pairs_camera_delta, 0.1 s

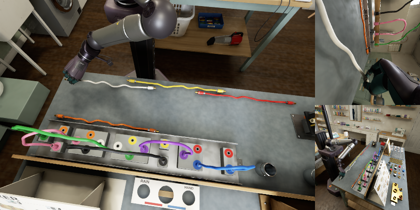R -424 -128 708, -75 23 61, -11 87 -47, 1, tips 12 36 124, 16 60 125, 7 45 63, -10 43 56, -22 42 51. Base. Camera 1506, 1 -42 -91

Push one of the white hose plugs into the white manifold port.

position x=-14 y=+43 z=-46 rotation rx=+0.0 ry=+0.0 rz=+0.0 grip=-1 thumb thumb_x=+7 thumb_y=+16 thumb_z=-5 index index_x=+2 index_y=-16 index_z=-6 middle middle_x=+0 middle_y=+0 middle_z=-1 ring ring_x=+0 ring_y=+1 ring_z=-1 little little_x=+0 little_y=+0 little_z=-1 | base forward=+0 left=+0 turn_left=+0.0
